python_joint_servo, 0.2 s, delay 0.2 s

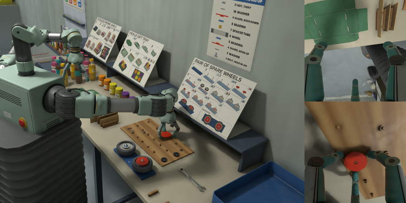R joints 82 47 -100 69 -115 87 71, 571 -389 16, 0 0 -100, -27 96 0, 68, tips 0 -42 146, 37 21 147, -36 21 147. L joints 108 40 -95 104 -113 114 -64, 479 192 250, 0 0 -100, 0 -100 0, 142, tips 0 82 147, 71 -41 147, -71 -41 147. Torso joints 410. Base. Camera -640 -1026 923, 76 46 -46, 54 -84 4
right.servo_j([1.432, 0.817, -1.740, 1.200, -2.008, 1.525, 1.238])
right.gripper.move(0.068)
right.move_thumb(0.000, -0.042, 0.146)
right.move_index(0.037, 0.021, 0.147)
right.move_middle(-0.036, 0.021, 0.147)
left.servo_j([1.881, 0.699, -1.653, 1.820, -1.972, 1.991, -1.109])
left.gripper.move(0.142)
left.move_thumb(0.000, 0.082, 0.147)
left.move_index(0.071, -0.041, 0.147)
left.move_middle(-0.071, -0.041, 0.147)
torso.move(0.410)
base.move(0.000, 0.000, 0.000)

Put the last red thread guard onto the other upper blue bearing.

right.servo_j([1.430, 0.816, -1.739, 1.202, -2.009, 1.522, 1.241])
right.gripper.move(0.060)
right.move_thumb(0.000, -0.038, 0.146)
right.move_index(0.033, 0.019, 0.147)
right.move_middle(-0.032, 0.019, 0.147)
